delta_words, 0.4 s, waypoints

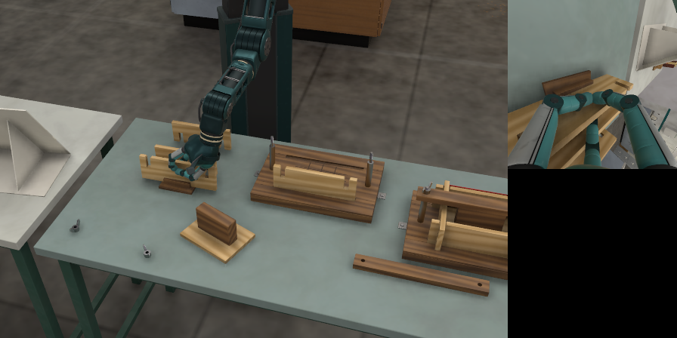R -241 1067 1295, -68 71 21, -43 -61 66, 5, tips 0 -7 148, 6 4 148, -16 9 153. Base. Camera 1133, -2 64 77, 100 3 0

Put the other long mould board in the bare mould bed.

R right 19 up 50 away 3 tipaway 4 tipright 1 open 9t500516490i478487481m534480474 B500500500
